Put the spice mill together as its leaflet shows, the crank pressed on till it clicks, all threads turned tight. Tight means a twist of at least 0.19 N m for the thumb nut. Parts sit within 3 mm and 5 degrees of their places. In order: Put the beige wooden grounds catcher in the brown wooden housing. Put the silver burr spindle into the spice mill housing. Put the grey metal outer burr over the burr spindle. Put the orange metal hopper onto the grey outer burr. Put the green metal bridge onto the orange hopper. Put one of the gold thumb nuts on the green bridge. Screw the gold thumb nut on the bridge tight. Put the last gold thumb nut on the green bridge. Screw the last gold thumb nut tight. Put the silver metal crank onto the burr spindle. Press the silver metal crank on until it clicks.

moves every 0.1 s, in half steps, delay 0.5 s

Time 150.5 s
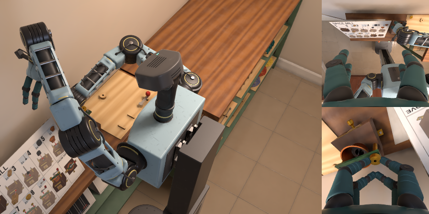C549 R438850524482595526418500443017t517483630i519517630m481505626r481495626e498781566 L432747474500600500551500586112t519566631i519434631m481434631r481566631e469730418

R507496502500542500500
R507496502500530500500
R504498501500518500500
R504498501
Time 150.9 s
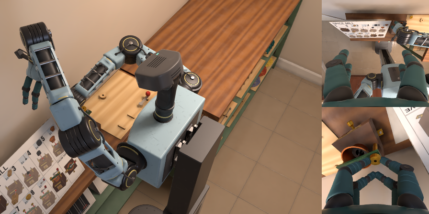C549 R438850525483595527415500447017t517483630i519517630m481505626r481495626e497781565 L432747474500600500551500586112t519566631i519434631m481434631r481566631e469730418

hold
Rt503528486i499460473
Rt502522490i499468482m500480487r500520487
Rt501508498i499488496m500493497r500507497
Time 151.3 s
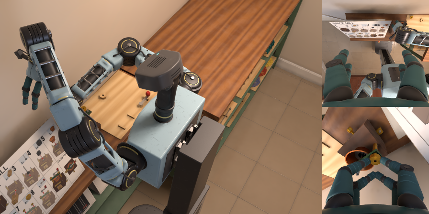C549 R439850525489595529406500465018t516483630i519517630m481505626r481495626e496782563 L432747474500600500551500586112t519566631i519434631m481434631r481566631e469730418

Rt500499500i500501500m500501500r500499500
Rt500497500i500503500m500503500r500497500
Rt500496500i500504500m500503500r500497500
hold
Rt500499500
Rt500501499m500503500r500497500
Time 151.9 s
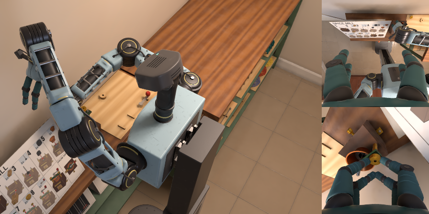C549 R439850525490595530406500467019t516482631i519517630m481506626r481495627e496782563 L432747474500600500551500586112t519566631i519434631m481434631r481566631e469730418

Rt501501500m500508502r500491502
Rt502500500m500510503r500489503
Rm500510504r500490504
Rm500507503r500493503
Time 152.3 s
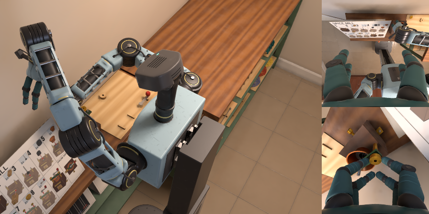C549 R439850525490595530405500468027t516478631i519521631m481509627r481492627e496782563 L433747474500600500551500586112t519566631i519434631m481434631r481566631e469730418

Rm500505502
Rr500497501
hold
hold
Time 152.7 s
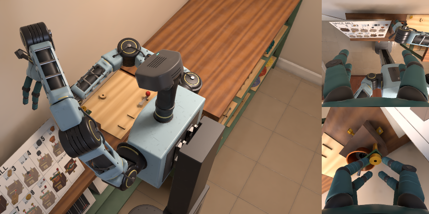C549 R439850525490595530405500468027t517479631i519522631m481516629r481484629e496782563 L433747474500600500551500586112t519566631i519434631m481434631r481566631e469730418

hold
R502500501
Rt501499500
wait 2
R502480501
R503460503500498500500t500495500i500505500m500505500r500495500e507476502
R505436513498492499500
R510432531497484495500
R515458562493466489500
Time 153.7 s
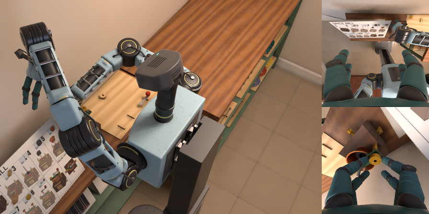C549 R439850525490595530405500468028t519478631i519522631m481522631r481478631e496782563 L433747474500600500551500586112t519566631i519434631m481434631r481566631e469730418

R521496594492452485500
R524534614489440482500
R526556621490436484500e565532581
R526566621488434484500e567534572
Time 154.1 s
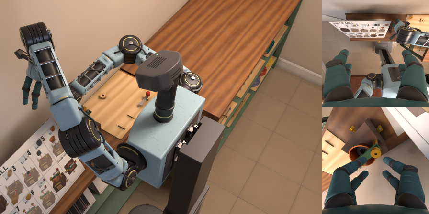C549 R439842527490595528407501464036t519473631i519526631m481526631r481474631e498777565 L432747474500600500551500586112t519566631i519434631m481434631r481566631e469730418

R525570618488436486500
R524576614489438488500
R522582608490440492500
R520596592492448494500
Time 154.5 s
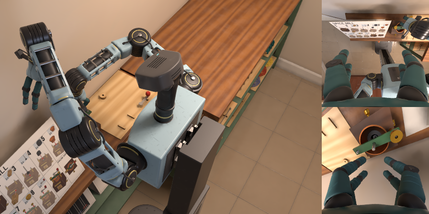C549 R442844544491598519423506436038t519473631i519527631m481527631r481473631e508780579 L433747474500600500551500586112t519566631i519434631m481434631r481566631e469730418

R516606572493458498500
R511602545498474499500e505544503
R506584523498486500500
R504554507
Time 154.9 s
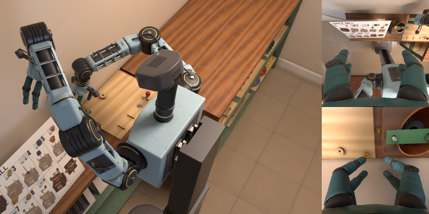C549 R446858564493599509453504412038t519473631i519527631m481527631r481473631e519788589 L433747474500600500551500586112t519566631i519434631m481434631r481566631e469730418

R502526500
hold
hold
hold
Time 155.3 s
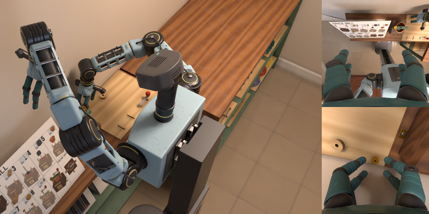C549 R448875574494600504471502404038t519473631i519527631m481527631r481473631e522796591 L433747474500600500551500586112t519566631i519434631m481434631r481566631e469730418

hold
hold
R500498498
hold
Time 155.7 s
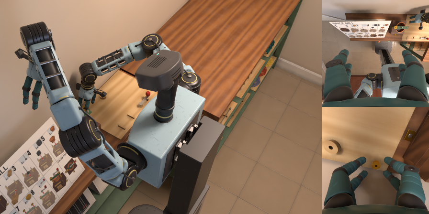C549 R448879574493600504472502404038t519473631i519527631m481527631r481473631e522797591 L433747474500600500551500586112t519566631i519434631m481434631r481566631e469730418

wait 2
R503512497
R503526497
R503536497
R503536497
R503530497
R501524498
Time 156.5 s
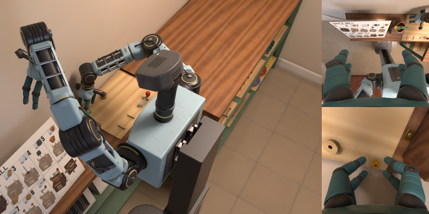C549 R448879574493600504472502404038t519473631i519527631m481527631r481473631e522797590 L433747474500600500551500586112t519566631i519434631m481434631r481566631e469730418

R502514500
R502506500
hold
Rt500511500i500489501m500488500r500512500
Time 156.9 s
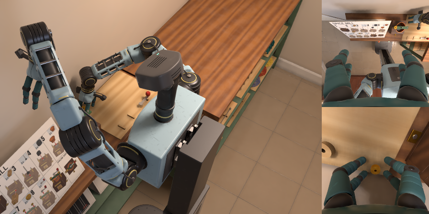C549 R448885574493600504472502404038t519473631i519527631m481527631r481473631e521800590 L433747474500600500551500586112t519566631i519434631m481434631r481566631e469730418

hold
Rt500511500
Rt500505500i500494500
Rt500501500i500497499m500496499r500505499
Rt500505498i500488496m500486495r500514495
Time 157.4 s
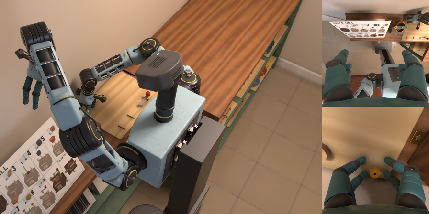C549 R448887574493600504472502404037t519473631i519526630m481527631r481473631e520802589 L433747474500600500551500586112t519566631i519434631m481434631r481566631e469730418

Rt500511495i500480491m500478490r500523490
Rt500513494i500479490m500475488r500525488
Rt500508496i500487493m500477489r500523489
Rt500501499i500498499m500482492r500518492
